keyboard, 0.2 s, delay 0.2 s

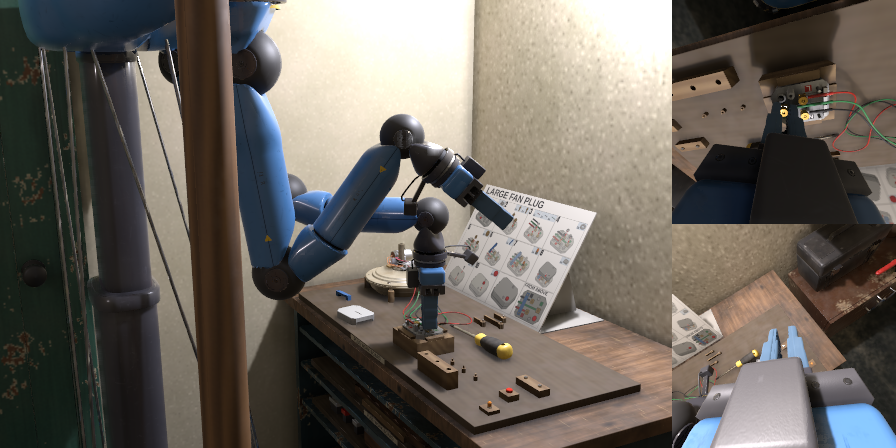R 279 291 1272, 77 64 -1, -1 0 -100, 14. L 182 555 1480, 0 100 0, -2 0 100, 11. Base. Camera 638, 0 23 97, 100 2 0

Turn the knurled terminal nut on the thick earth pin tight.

R> r1 L> x4
